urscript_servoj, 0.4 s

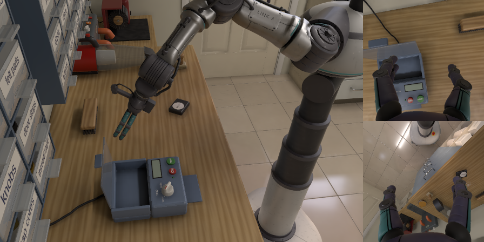R joints 157 12 50 107 -28 -69 -33, 259 -43 323, 0 0 -100, 0 100 0, 83, tips 0 -50 96, 8 49 97, -8 49 97. L joints 118 17 -58 87 90 -40 12, 329 518 171, 39 31 -87, 53 -85 -7, 77, tips 0 44 96, 8 -44 97, -8 -44 97. Torso joints 407. Camera -146 927 697, 45 -62 -64, -80 -60 2
servoj([2.7335, 0.2164, 0.8787, 1.8605, -0.4808, -1.2060, -0.5813]) # right
rq_move(0) # right
set_thumb([0.000, -0.050, 0.096]) # right
set_index([0.008, 0.049, 0.097]) # right
set_middle([-0.008, 0.049, 0.097]) # right
servoj([2.0531, 0.2939, -1.0149, 1.5167, 1.5630, -0.6916, 0.2106]) # left
rq_move(19) # left
set_thumb([0.000, 0.044, 0.096]) # left
set_index([0.008, -0.044, 0.097]) # left
set_middle([-0.008, -0.044, 0.097]) # left
set_torso([0.407])

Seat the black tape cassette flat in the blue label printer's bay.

servoj([2.7683, 0.2891, 0.8459, 1.9340, -0.5037, -1.2039, -0.5972]) # right
servoj([2.1474, -0.0094, -0.8313, 1.9147, 1.8303, -0.6045, -0.0601]) # left
rq_move(0) # left
set_thumb([0.000, 0.048, 0.096]) # left
set_index([0.008, -0.048, 0.096]) # left
set_middle([-0.008, -0.048, 0.097]) # left
set_torso([0.408])
